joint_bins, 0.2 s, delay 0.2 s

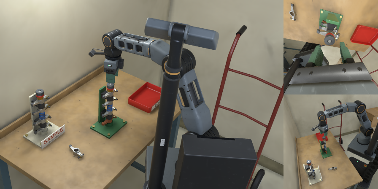R joints -49 23 79 0 78 149, 380 373 293, 0 -1 -100, 99 -17 0, 50. Torso joints 538. Base. Camera -984 293 1202, 81 -4 -59, 2 -100 8

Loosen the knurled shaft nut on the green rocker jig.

128 128 129 128 127 128 135 128 128 128 128
